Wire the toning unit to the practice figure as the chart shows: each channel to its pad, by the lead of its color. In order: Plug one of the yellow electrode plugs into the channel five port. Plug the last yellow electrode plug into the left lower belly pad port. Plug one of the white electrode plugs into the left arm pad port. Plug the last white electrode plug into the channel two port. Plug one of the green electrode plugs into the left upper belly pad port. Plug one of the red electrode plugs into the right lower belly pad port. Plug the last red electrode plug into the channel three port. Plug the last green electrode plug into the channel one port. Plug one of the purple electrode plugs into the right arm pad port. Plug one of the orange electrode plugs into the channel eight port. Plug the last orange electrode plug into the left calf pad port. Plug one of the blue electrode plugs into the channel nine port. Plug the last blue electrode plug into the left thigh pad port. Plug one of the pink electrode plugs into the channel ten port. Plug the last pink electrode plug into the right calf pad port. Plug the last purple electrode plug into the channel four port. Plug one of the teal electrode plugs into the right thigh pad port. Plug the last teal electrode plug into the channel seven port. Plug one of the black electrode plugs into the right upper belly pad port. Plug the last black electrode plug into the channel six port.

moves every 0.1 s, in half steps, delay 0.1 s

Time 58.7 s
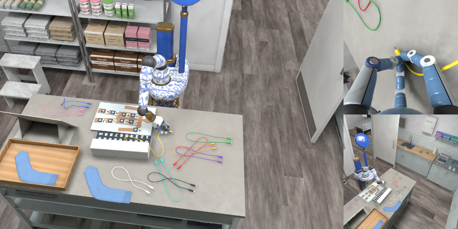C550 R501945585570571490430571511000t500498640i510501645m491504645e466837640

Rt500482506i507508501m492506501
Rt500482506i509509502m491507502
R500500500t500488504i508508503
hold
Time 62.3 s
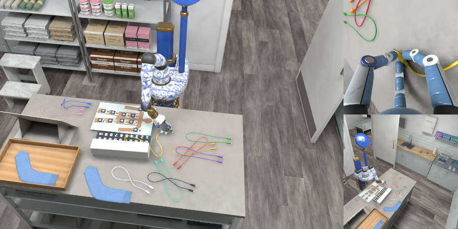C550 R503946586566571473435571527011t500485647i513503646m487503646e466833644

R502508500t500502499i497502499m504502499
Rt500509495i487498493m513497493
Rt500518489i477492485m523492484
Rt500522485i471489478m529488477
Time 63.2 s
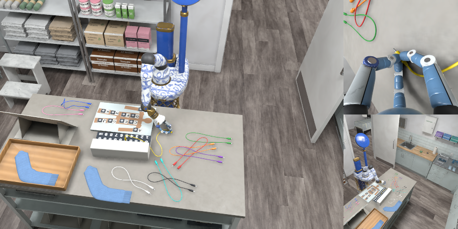C550 R503946586566570473435571527002t500493643i510500644m491500644e466832644

R500474500t500516489
R500474500m527489479
R500484500
hold
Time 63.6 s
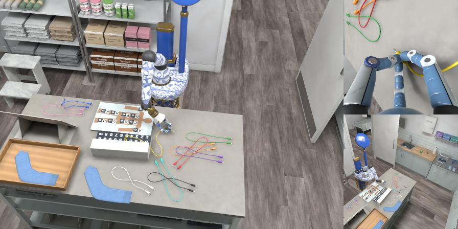C550 R503941586565571473434571527001t500494643i510501644m491500644e468829647

hold
R486462502495498507500
R472424505490494517500
R467404510487488528500
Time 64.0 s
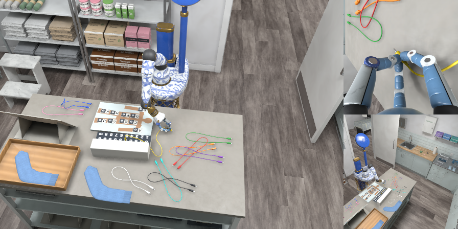C550 R501935586563573472431569524001t500494643i510501644m491500644e470823654

R463396508486484536500
R457394509487482542500
R447400512489486546500
R427422514495492549500
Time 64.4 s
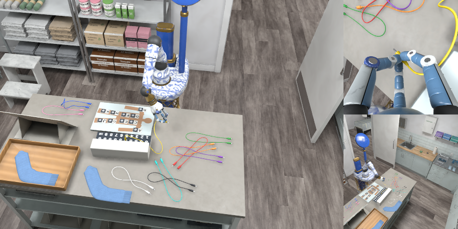C550 R491913588544584469413548509001t500494642i510501644m491500644e478811674

R409448516502498552500
R398474520508502553500
R392494520514504555500
R390506521516506557500
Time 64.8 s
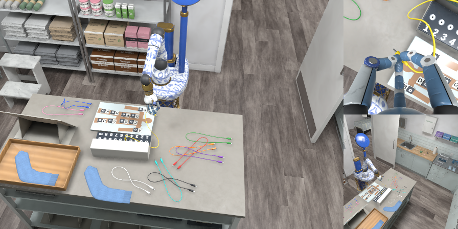C550 R470904593509595472401512509001t500494642i510501644m491500644e481809681

R389508519517506558500
R390510521517506558500
R390512521514506557500
R390516521516506555500t500515490
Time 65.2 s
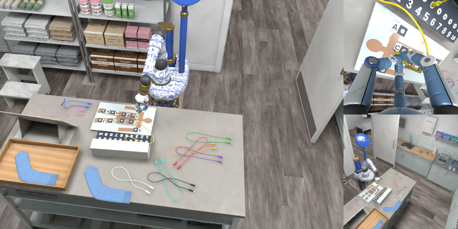C550 R444906598468593484405470512001t500494642i510501644m491500644e483810676

R394524520520504552500
R409550516528500551500
R429574512533496545500t500516490m528489479
R457578507523496528500
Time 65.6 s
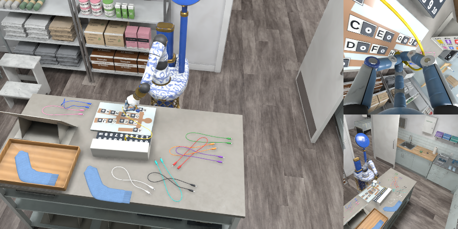C550 R422914602436577500423436504001t500494642i510501644m491500644e487819659

R480574504i472489479
R494560505500498504500
R498542502
R500522502
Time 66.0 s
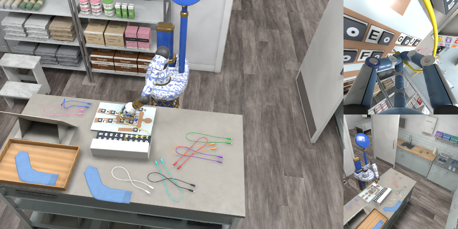C550 R417928603430571504429430499000t500495643i510501644m491501644e490826649

hold
hold
hold
R502502498498502500500
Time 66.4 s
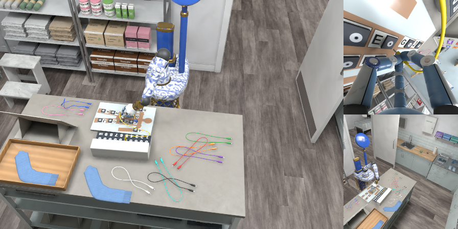C550 R417930603430571503429430498000t500495643i510501644m491501645e491827648

R502506498494506503500
R502508498494506505500
R504510500494506505500
R502508500494506505500
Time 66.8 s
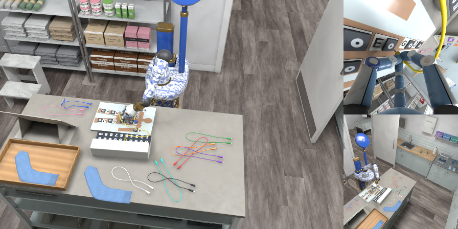C550 R418932603428570504431428504001t500495643i510501644m491501645e493829646

R502506500
R500506500
R500504500m528488478
R500502500
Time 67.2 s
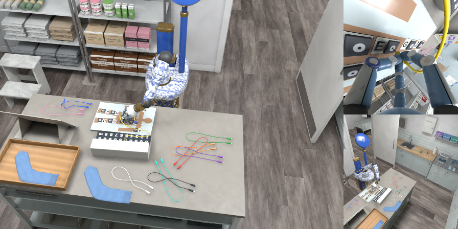C550 R418933603427569504432427506001t500495643i510501644m491501645e494830645

R500502500
hold
R500502500
hold
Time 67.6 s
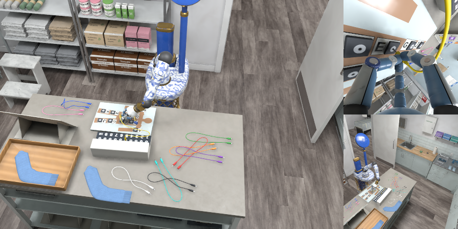C550 R418933602427569504432427506001t500495643i510501644m491501645e494830645

R500502500
hold
hold
R500502502
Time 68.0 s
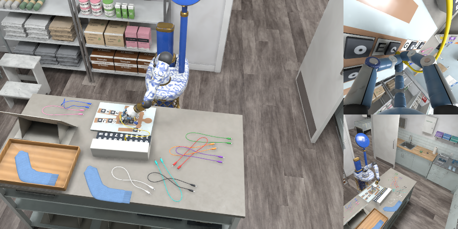C550 R418934602427569504432427506001t500495643i510501644m491501645e494831645

hold
R500502500
hold
R500502500
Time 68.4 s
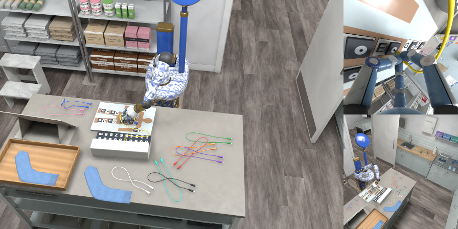C550 R418934603427569504432427506000t500495643i510501644m491501645e494831645

hold
R500502500
hold
R500500500
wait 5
Rt500517488i471488477m530487476
R498506500t500518487i470487475m531487474
R498512500i469487475
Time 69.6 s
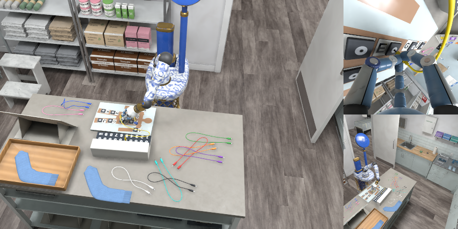C550 R418935603427569504432427506000t500495643i510501644m491501645e495831644

R500514500
R500512500
R500512500
R500514500
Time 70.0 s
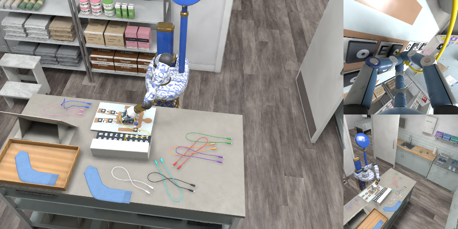C550 R418936603427568504432427506000t500496642i510501645m491502645e495833643

R502514500500500498500
R502516500
R502518500t500515489m530484474
R502516500
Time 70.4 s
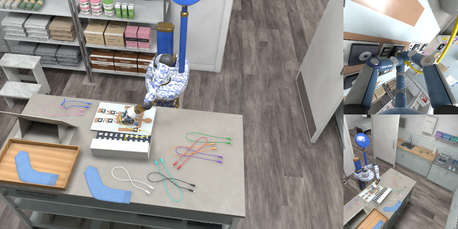C550 R418938603427569504432427507000t500498641i511501645m491504645e496834642

hold
Ri468486474
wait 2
R500500498500500500500
hold
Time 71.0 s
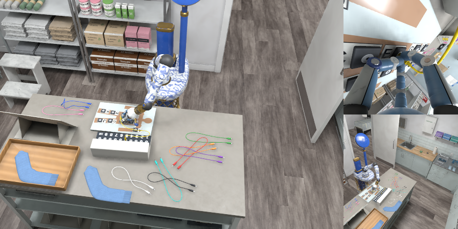C550 R419938603427568504432427507000t500499641i511501645m491504645e496834642

hold
hold
R500500500500500500500
hold
hold
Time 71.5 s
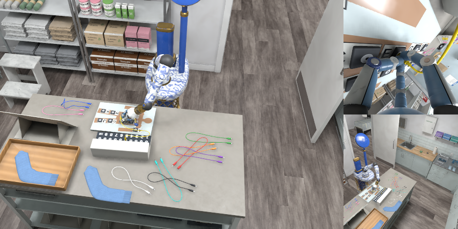C550 R418938603427568504432427507000t500498641i511501645m491504645e496834642

Rt500513489
Rt500513490i470487475m529485475
Rt500506495i478491484m521490484
Rt500494502i493500496m506499497
Rt500486505i503506501m495505502
Rt500487505i506508502m493507503
R500502500i505507502m493507503
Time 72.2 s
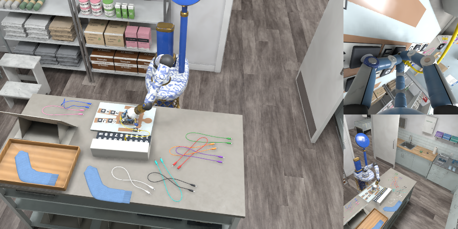C550 R419938603427568504432427507007t500489644i511503645m489505645e496834642

R500504500502500498500t500492503i504506502m495505502
R502500500t500491503i501503500m498501500
R504490500t500488504i502502500m498500499
R508482499t500488504i501500500
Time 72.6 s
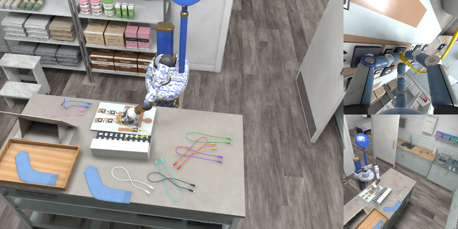C550 R419938603427569504432427506018t500486644i516510647m484511647e496833643

R516476498t500490503i502501500
R526466499t500499500i501500500
R530452499500498500500t500503499
R520428500500494498500t500504499
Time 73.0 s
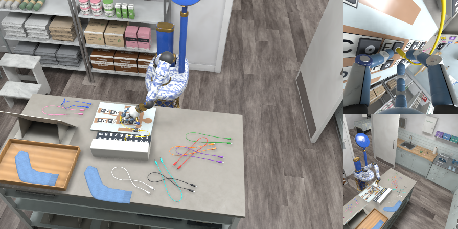C550 R424931602427569504432427506027t500476647i517510647m483510646e497828649

R498408504500488498500
R465406514500482498500
R438414523500480500500t500501500
R417430528500478500500
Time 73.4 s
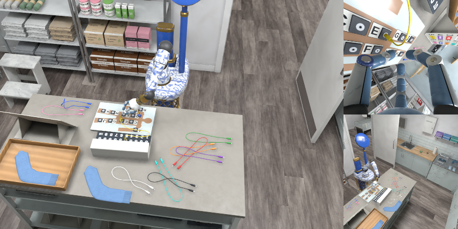C550 R420912604429570495430429499024t500479647i518510647m483510646e490815665

R403448531500476500500
R397460534500476500500
R395468534498476502500
R393476534498478502500
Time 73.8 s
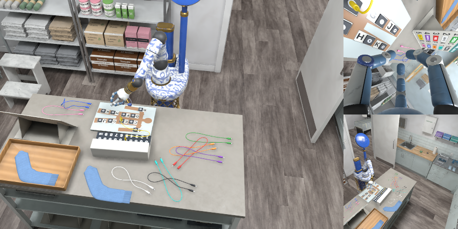C550 R399901611431570483431429486024t500480647i518510647m482510647e480810676

R393480534498478502500
R397482532498482502500
R408486526498486502500
R447494516
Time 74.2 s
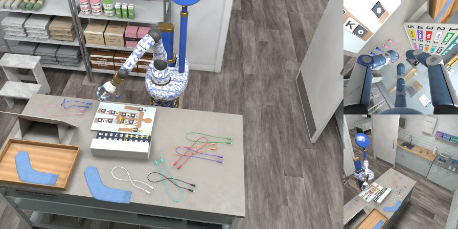C550 R376897618433569472435428476024t500480647i518510647m482510647e470810678

R484498504
R500498498500498500500
hold
hold
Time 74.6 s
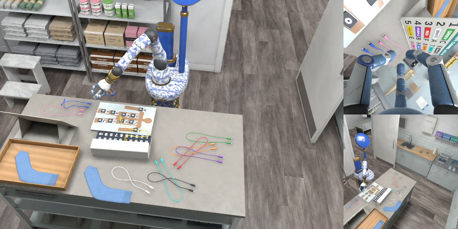C550 R372896620434569471436428475024t500480647i518510647m482510647e468810679

hold
B498504500
B496510500
B493515500
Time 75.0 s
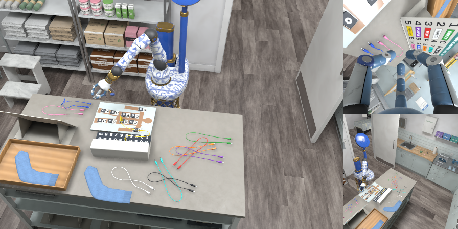C550 R373896620434569470436428475024t500480647i518510647m482510647e471810680

B491521500
B488526500
B486531501
B485535501
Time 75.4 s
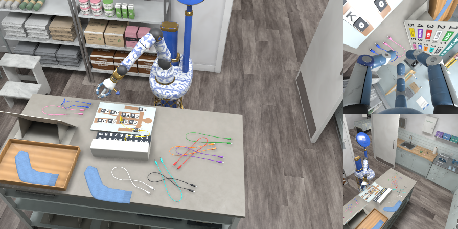C550 R384896623434569470436428475024t500480647i518510647m482510647e483810683

B483538500
B482541500
B481542501
B481542501
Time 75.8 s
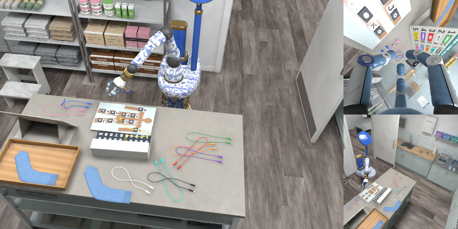C550 R402896629434569470436428475024t500480647i518510647m482510647e501810689

B482541500
B483540500
B483538501
B485534501
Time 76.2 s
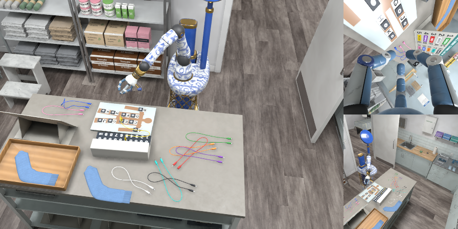C550 R421896634434569470436428475024t500480647i518510647m482510647e520810695

B487530500
B489525500
B491519500
B494514500
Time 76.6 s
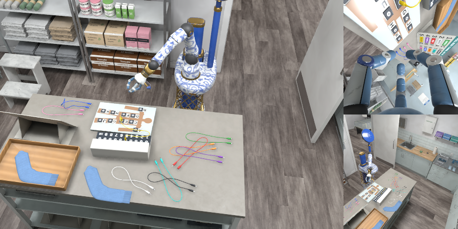C550 R435896638434569470436427475024t500480647i518510647m482510647e532810698

B497508500
B499503500
B499505500
B499511500
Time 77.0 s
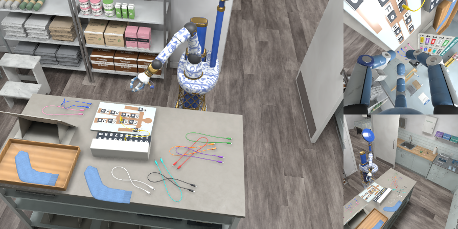C550 R437896639434569470436428475024t500480647i518510647m482510647e535810699

B499517500
B499523500
B499528500
B499534500
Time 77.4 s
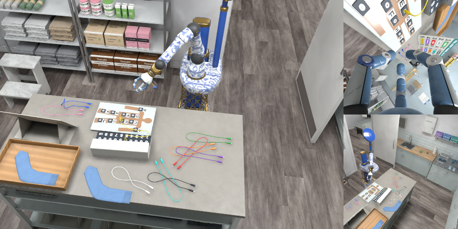C550 R446896639434569470436428475024t500480647i518510647m482510647e545810698

B498539501
B498542501
B498546500
B497549500
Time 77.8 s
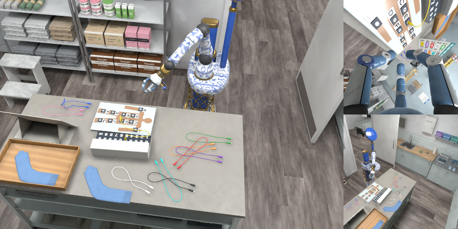C550 R464896637434569470436428474024t500480647i518510647m482510647e563810697

B497551500
B498553500
B498553500
B497553500
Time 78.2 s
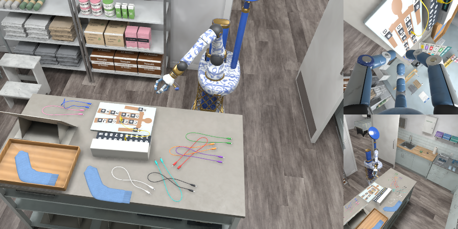C550 R487896636434569470436428474024t500480647i518510647m482510647e587810696

B497552500
B497551501
B497548501
B498545500
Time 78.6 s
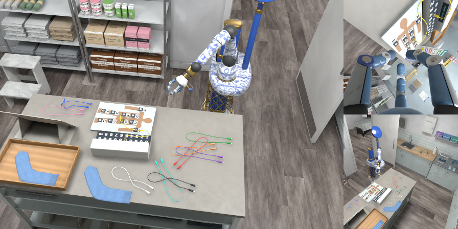C550 R508896634434569470436428474024t500480647i518510647m482510647e604810695

B498542500
B498537500
B499532500
B499527500
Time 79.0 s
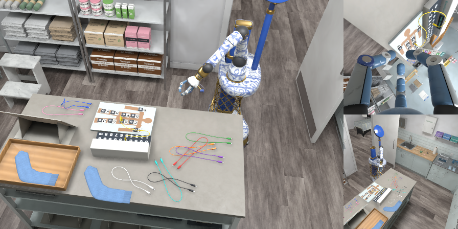C550 R528896633434569470436427474024t500480647i518510647m482510647e626810693

B499522500
B499516500
B499509500
hold
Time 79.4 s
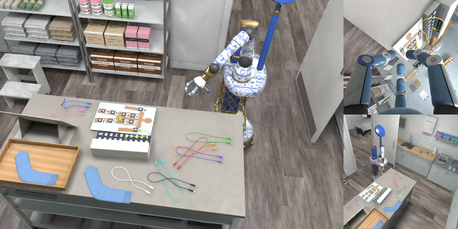C550 R537896633434569470436427474024t500480647i518510647m482510647e633810693

hold
hold
hold
E502501
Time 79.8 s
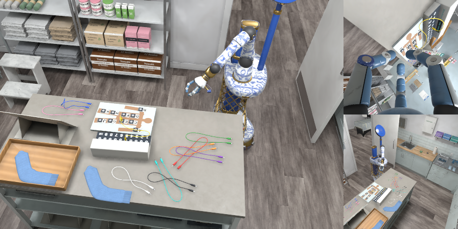C550 R537896633434569470436428474024t500480647i518510647m482510647e634810693

E516501
E543500
E575500
E605500
